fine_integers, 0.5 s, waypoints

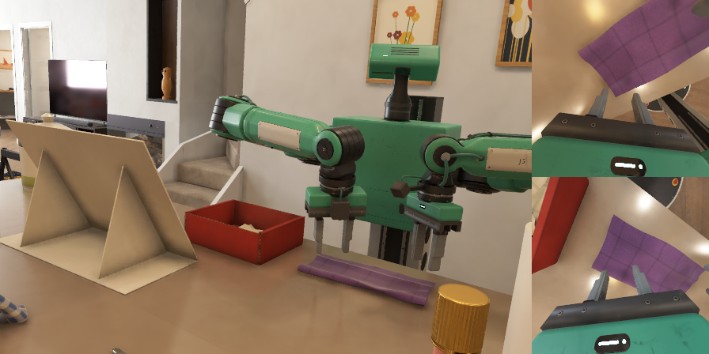R 552 66 980, -12 -4 -99, -65 76 5, 44. L 473 230 974, 2 -1 -100, -63 -77 -1, 44. Base. Camera 1329 427 1286, -81 -55 -20, -57 82 6
55160,6571,97957,10493,-28210,-20,4422,47321,22983,97376,-29580,10567,-354,4437,0,0,0

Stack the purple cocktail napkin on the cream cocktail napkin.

57708,13539,98243,2119,-29287,-13,4422,47355,21945,96808,-31382,1414,-687,4437,-1,-6,-3
